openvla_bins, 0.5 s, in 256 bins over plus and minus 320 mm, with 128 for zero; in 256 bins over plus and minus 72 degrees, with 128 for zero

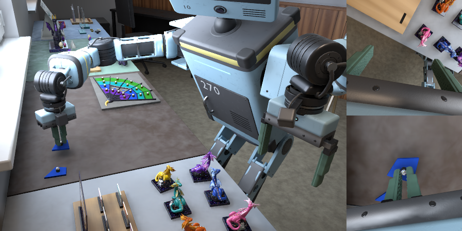R -377 84 976, -3 89 46, 69 -32 65, 10. L 225 92 569, -3 89 46, -60 -39 70, 110. Base. Camera 1388, 3 -89 -46

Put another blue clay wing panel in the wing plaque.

137 105 154 128 117 122 18 128 128 128 128 128 128 255 128 128 128
